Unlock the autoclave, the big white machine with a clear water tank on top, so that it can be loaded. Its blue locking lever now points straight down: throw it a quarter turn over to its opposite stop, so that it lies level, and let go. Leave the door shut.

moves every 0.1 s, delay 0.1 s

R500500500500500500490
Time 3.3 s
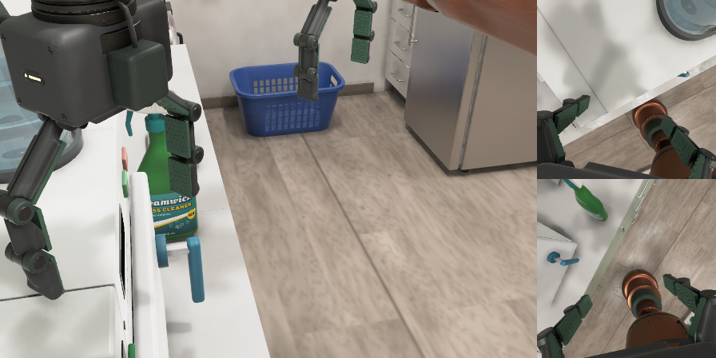C532 R521580439500600500555500584138e585531495 L470574345500600500555500584138e538514288

R498503498501499502500
R495509494502498505480
R491518487504496510500 L501499500
R487526481505495514481
R484531477506493517500
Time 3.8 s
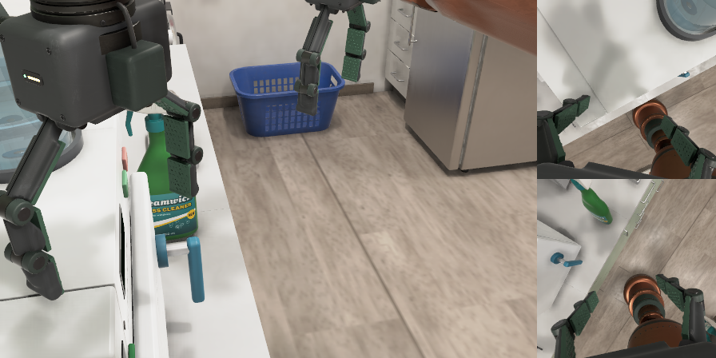C532 R518586435490599504551502586113e584532494 L470574345500600500555500584138e538514288

R482532475506493518484
R482532475506492519500
R483532475506493519483
R483533475507493519500
R483533475507493518483
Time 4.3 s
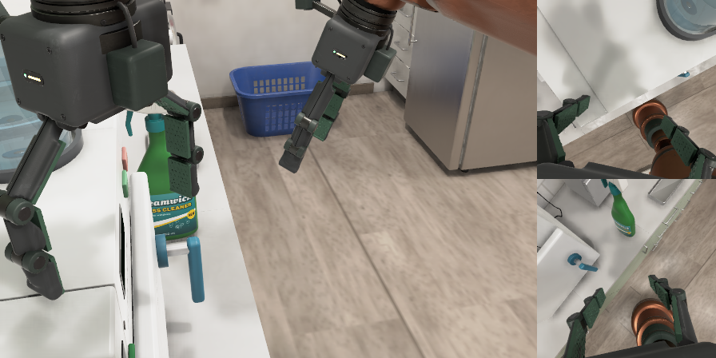C532 R510601424462592511540505591087e581535490 L470574345500600500555500584138e538514288

R482533474507492518500
R482532475506492518484
R482532476506492519500
R482532477506493519484
R480532478507493519500
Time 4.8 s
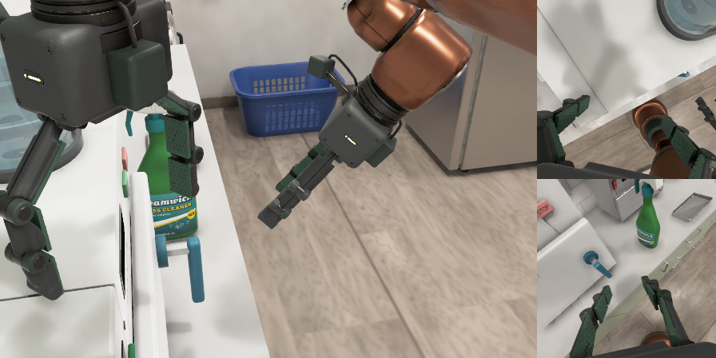C532 R501615413437576514528505596062e574539481 L470574345500600500555500584138e538514288

R479531479507493519500
R479529480506493518500
R481527482506493516500
R483522486505494514500
R486518491504496511500
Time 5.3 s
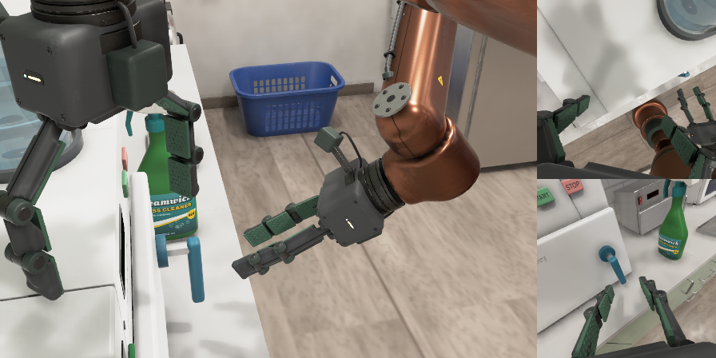C532 R492628404418556513517501599056e567547468 L470574345500600500555500584138e538514287

R491511495502498508500
R496505498501499504500
hold
hold
hold
R500500501
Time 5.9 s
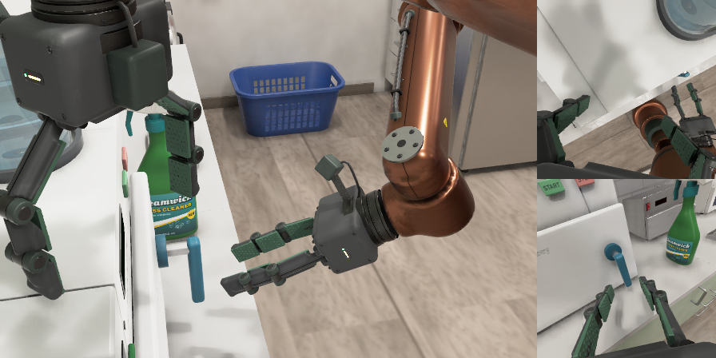C532 R490631402414550512514500599056e565551466 L470574345500600500555500584138e538514287

hold
R500500502
hold
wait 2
R492504502500500500494
R482509504500500500489
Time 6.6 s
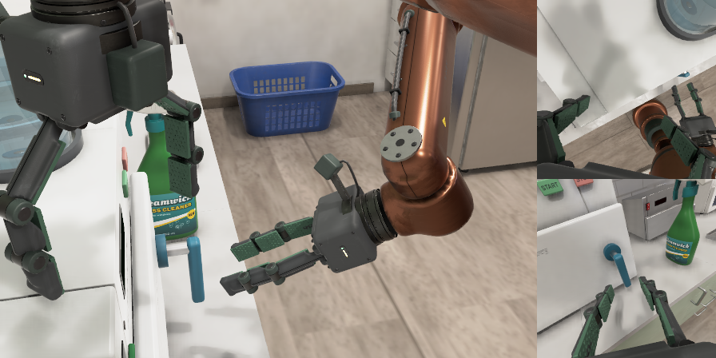C532 R489632403414550512514500599056e565551466 L470574345500600500555500584138e538514287

R471515506
R466518507500500500489
R469517506
R476514504
R486507502
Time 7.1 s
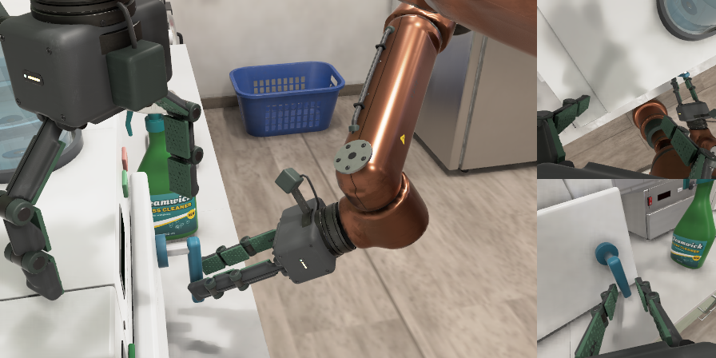C532 R476639405414550513515500599040e564558463 L470574345500600500555500584138e538514287

hold
hold
R501500500500500500473
hold
hold
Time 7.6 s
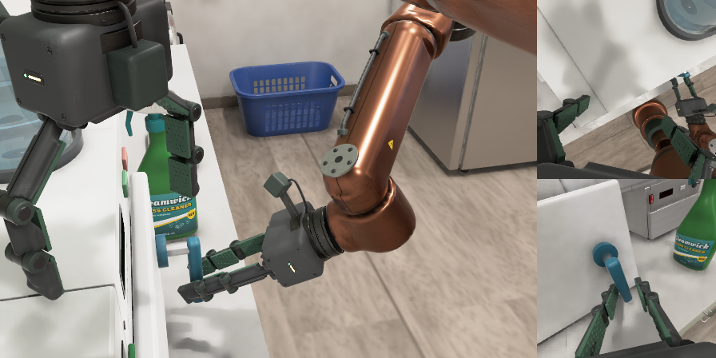C532 R474640405414550513515500599032e564559463 L470574345500600500555500584138e538514287

hold
hold
hold
hold
hold
R500499502496501499500
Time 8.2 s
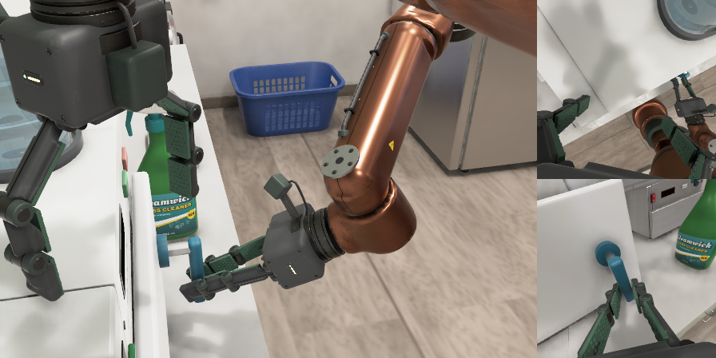C532 R474640405414550512514500599023e564559463 L470574344500600500555500584138e538514287

R501499499490501498500
R502498495483501497500
R503497492478501496500
R502496491476501495500
R502495491475501495500
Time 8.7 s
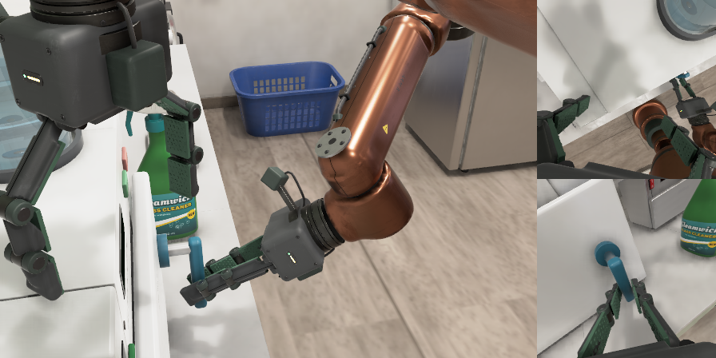C532 R475639402417556500514522597023e566561471 L470574345500600500555500584138e538514287

R503494492476501495500
R503493492476502495500
R502492492476502495500
R502492493475502495500
R502491493476502495500
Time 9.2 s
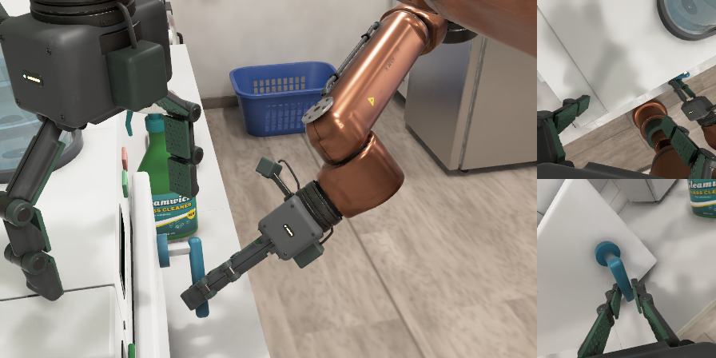C532 R476637397421558479517553583024e570567481 L470574345500600500555500584138e538514287

R502490494476502495500
R502489495476502495500
R501488495475501495500
R501488496476501495500
R501487497476501495500
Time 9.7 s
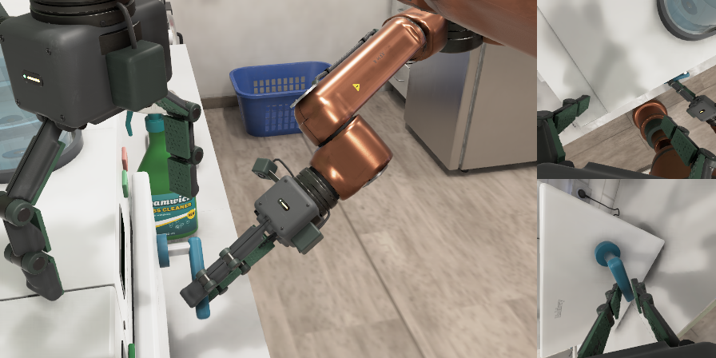C532 R477633393426553459522577560024e574575489 L470574345500600500555500584138e538514287

R502487498476502495500
R501486498476502494500
R501486499476501494500
R501486500477501494500
R501486501477501495500
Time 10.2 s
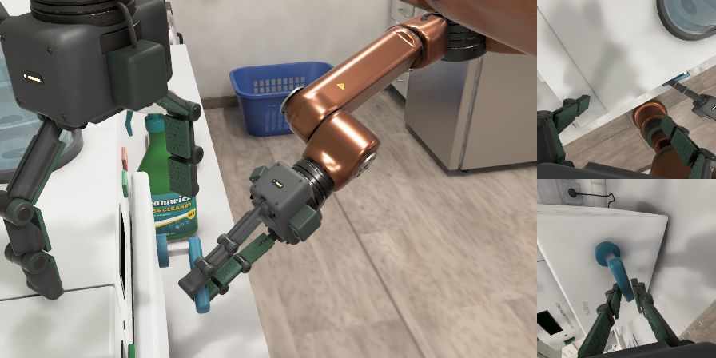C532 R477628391429540442528591529024e578579494 L470574345500600500555500584138e538514287

R501487502479501495500
R500489502482501496500
R500491503486501497500
R500494504492501498500
R500496504
